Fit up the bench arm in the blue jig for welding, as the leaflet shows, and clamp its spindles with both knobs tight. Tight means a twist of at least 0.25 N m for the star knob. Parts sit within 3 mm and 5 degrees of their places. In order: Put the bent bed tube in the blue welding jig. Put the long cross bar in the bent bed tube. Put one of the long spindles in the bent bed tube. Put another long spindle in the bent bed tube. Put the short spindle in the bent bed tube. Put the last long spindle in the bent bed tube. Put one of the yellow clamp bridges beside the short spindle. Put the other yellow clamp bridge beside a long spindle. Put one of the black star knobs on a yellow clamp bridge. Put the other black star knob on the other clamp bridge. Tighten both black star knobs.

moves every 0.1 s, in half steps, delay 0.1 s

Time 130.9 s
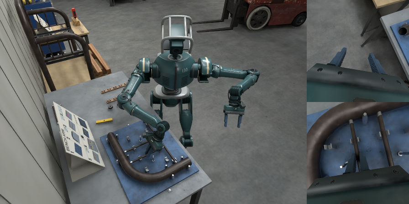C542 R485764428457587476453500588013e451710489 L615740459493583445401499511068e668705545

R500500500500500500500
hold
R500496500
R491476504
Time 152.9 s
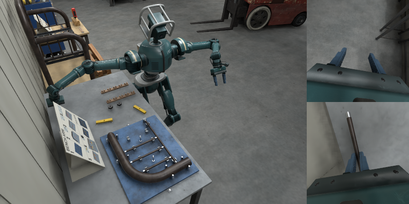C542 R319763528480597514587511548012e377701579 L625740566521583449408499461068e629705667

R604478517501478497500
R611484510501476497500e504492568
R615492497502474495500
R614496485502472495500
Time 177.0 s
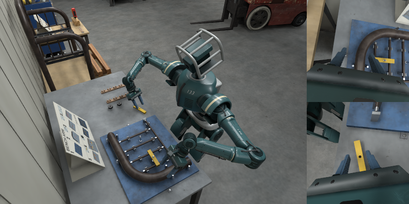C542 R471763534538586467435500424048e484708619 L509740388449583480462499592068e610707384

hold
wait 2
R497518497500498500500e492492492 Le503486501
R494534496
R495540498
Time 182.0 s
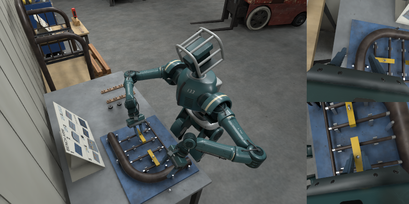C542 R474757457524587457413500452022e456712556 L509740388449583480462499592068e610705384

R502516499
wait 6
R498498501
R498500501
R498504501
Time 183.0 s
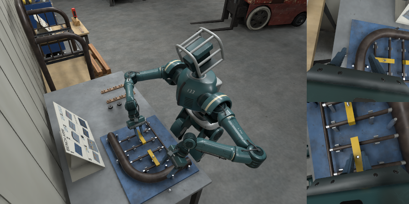C542 R474759457524587457412500452022e456714556 L509740388449583480462499592068e610705384

R500508500
R500512500
R500512500
hold
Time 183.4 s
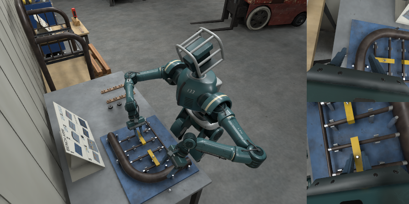C542 R474762457524587457412500452022e456715556 L509740388449583480462499592068e610705384

hold
hold
R500500500500500500516
hold
hold
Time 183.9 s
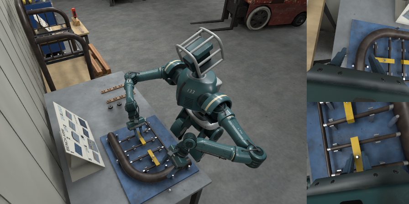C542 R474762457524587457412500452024e456715556 L509740388449583480462499592068e610705384

hold
hold
hold
R501486502
R497460503
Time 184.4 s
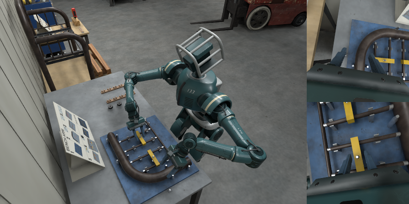C542 R474762457524587457412500452038e456715556 L509740388449583480462499592068e610705384

R488444512500504500522
R478446529500514500500
R464460547497524499500
R450480566497530499500
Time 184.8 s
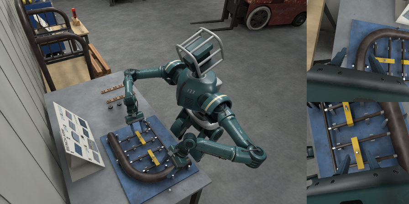C542 R471751462521587455409500457052e456711560 L509740388449583480462499592068e610705384

R442496576497536499500
R441502579497538499500
R441504579497538499500
R440504581497536499500e528490582
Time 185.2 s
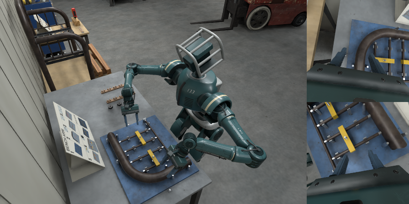C542 R459750477509585449402500482060e458709578 L509740388449583480462499592068e610705384

R438504582498536501500
R440502581498538501500
R440502581498538501500
R438504582498538501500
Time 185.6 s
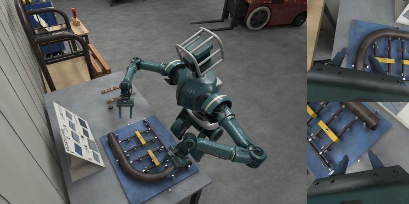C542 R446751494495584447400500509060e464708595 L509740388449583480462499592068e610705384

R438504582498536501500
R438504582498536501500
R438504582498538501500
R439504584498538501500
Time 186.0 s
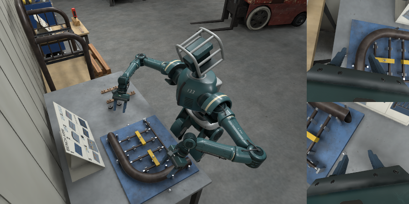C542 R433752512480583448407500536060e473707608 L509740388449583480462499592068e610705384

R439502584498538501500
R439502584498536501500
R443508580499536503500
R447516574499536503500
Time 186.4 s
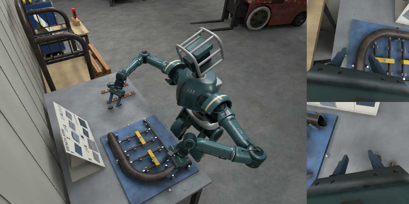C542 R420752529467583454420500559060e480706616 L509740388449583480462499592068e610705384

R460528557501528502500
R473544538500516500500
R487548521500506500500
R495542509
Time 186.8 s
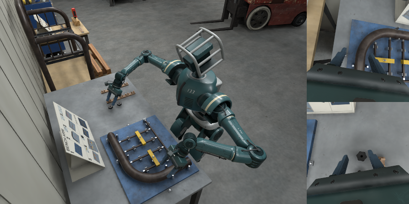C542 R413759540459582460431500572060e484706619 L509740388449583480462499592068e610705384

R499526503
hold
R500502500
hold
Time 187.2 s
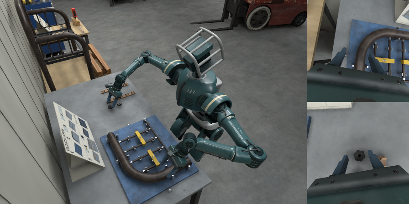C542 R412764541459582461431500572060e484706619 L509740388449583480462499592068e610705384

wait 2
R496516500
R493532499
R495538498
R497530499e494500496
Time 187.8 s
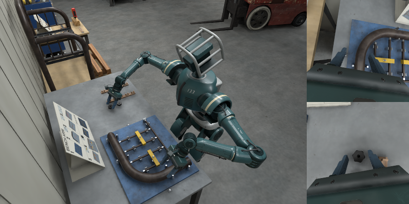C542 R412767541459582461431500572060e483707618 L509740388449583480462499592068e610705384

hold
R500504500
hold
R500500500500502500460
R500500500500502500460
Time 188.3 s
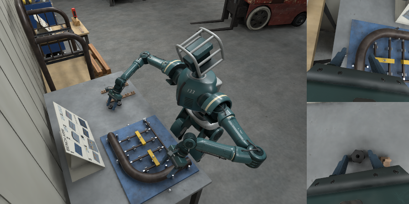C542 R411771540459582461431500572060e482707617 L509740388449583480462499592068e610705384

R500500500500500500460
R500500500500498500460
R500500500500500500461
hold
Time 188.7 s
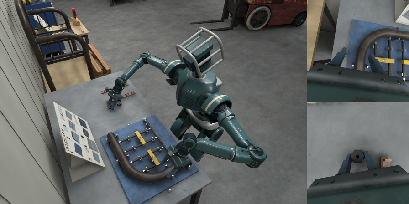C542 R411771540458582461431500573039e482707617 L509740388449583480462499592068e610705384

hold
hold
R500470500
R499440498
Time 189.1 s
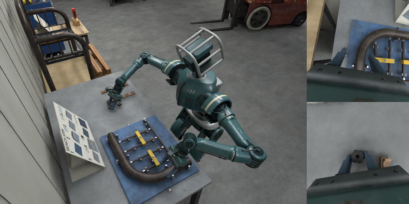C542 R411771541458582461431500573039e482707617 L509740388449583480462499592068e610705384

R504420489
R514420478500498500500
R533436450500494500500
R552460424500490500500
